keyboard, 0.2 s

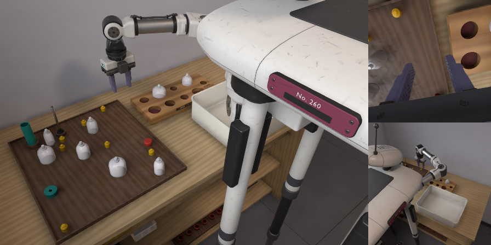R -227 620 946, 0 100 0, 80 0 60, 50. Base. Camera 1528, 1 64 77, 100 -1 0

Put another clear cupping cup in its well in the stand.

> a34 f2 s30
